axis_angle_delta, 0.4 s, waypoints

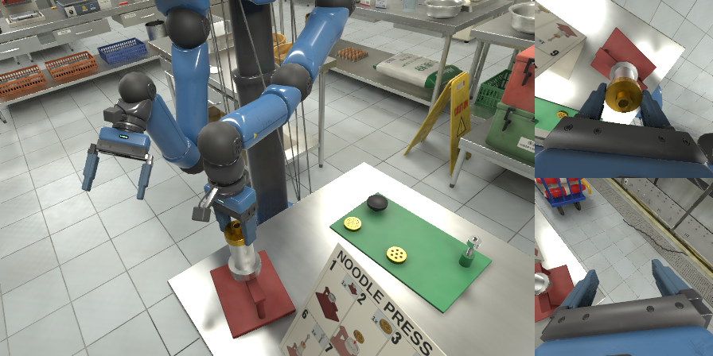R 481 -448 336, 68 -40 -62, -21 -91 35, 94. L 587 -223 234, 0 0 -100, -80 -60 0, 59. Base. Camera 1092 -248 780, -76 15 -63, 27 96 -9

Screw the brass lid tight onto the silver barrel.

right position: 0.0 0.0 0.0
left position: 0.0 0.0 -0.1; rotation: 0.00 0.00 -1.00 41.0; gripper: 4.9
base: 0.0 0.0 0.0
